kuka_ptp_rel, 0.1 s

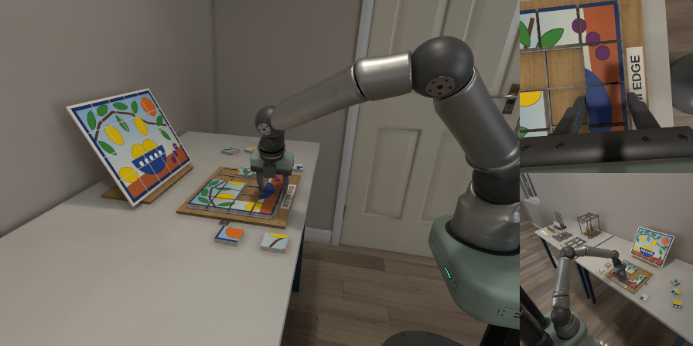R joints -42 46 -55 94 20 56 76, 587 -22 30, 0 -34 -94, -100 0 0, 60. Torso joints 406. Base. Camera 445 789 415, 20 -90 -38, -97 -23 2

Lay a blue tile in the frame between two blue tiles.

PTP_REL {A1 -0.36, A2 -0.53, A3 -0.39, A4 -0.17, A5 -0.38, A6 0.69, A7 0.13}
GRIP(65.9)
